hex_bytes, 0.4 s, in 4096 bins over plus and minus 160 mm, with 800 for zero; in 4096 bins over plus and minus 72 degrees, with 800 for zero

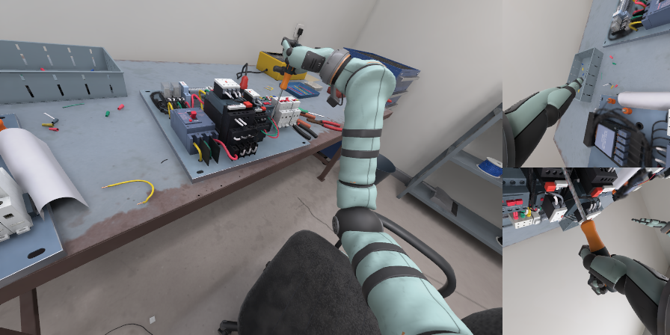R 106 50 513, -26 -22 94, -96 11 -25, 0, tips 56 73 64, 17 34 56, 5 35 61. L -368 82 193, -23 96 -16, 28 -9 -96, 24, tips 47 -87 63, 22 -121 81, 4 -127 89. Base. Head -28 15. Camera 315, 16 65 74, 97 -24 0

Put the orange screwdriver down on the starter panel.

7FDA377905407BD896FFF80080080080A8097DF8008008007FF7FB803800800800B2F800800800800800800800800800800800800800800
